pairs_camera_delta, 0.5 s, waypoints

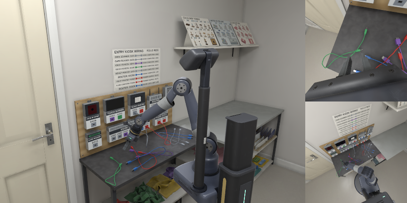R -176 298 1443, -47 82 33, 21 -26 94, 31. Base. Camera 820, 0 -96 -27

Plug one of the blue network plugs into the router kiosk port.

position x=+18 y=+25 z=+56 rotation rx=-0.1 ry=-33.4 rz=-5.2 | base forward=+0 left=+0 turn_left=+0.0
